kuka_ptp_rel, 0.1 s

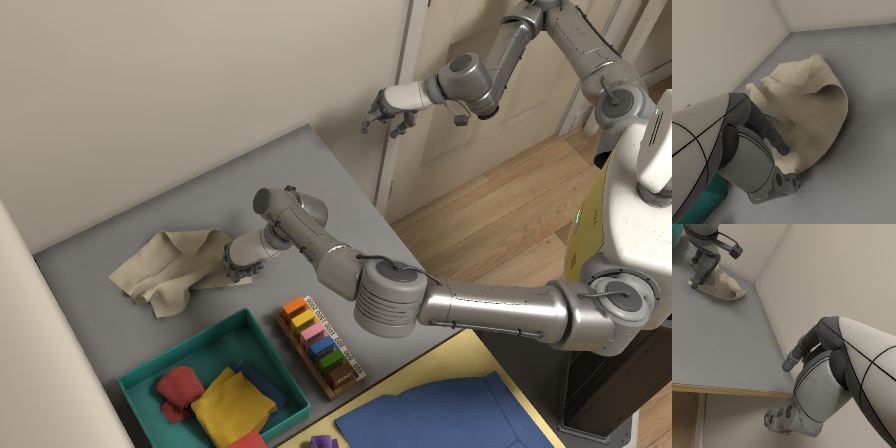R joints 51 73 -59 142 26 -65 73, 571 -185 118, 29 10 -95, 90 31 31, 34, tips 13 16 134, 16 86 135, 7 47 80, -11 43 71. L joints 98 41 -108 73 -111 61 -86, 766 181 17, 5 3 -100, -86 -51 -5, 14, tips 15 -30 134, 17 -72 135, 7 -47 81, -11 -43 71. Torso joints 577. Base. Camera 452 919 1504, 9 -52 -85, -96 -26 6

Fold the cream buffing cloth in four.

R: GRIP(34.3)
L: PTP_REL {A1 -0.10, A2 -0.06, A3 -0.01, A4 -0.10, A5 -0.05, A6 -0.07, A7 0.01}
L: GRIP(6.0)
L: SET_thumb({thumb_x 1.0, thumb_y -4.8, thumb_z -2.0})
L: SET_index({index_x 1.5, index_y 6.8, index_z -2.0})
L: SET_middle({middle_x 0.0, middle_y -0.1, middle_z -1.4})
L: SET_ring({ring_x 0.0, ring_y 0.0, ring_z -1.1})
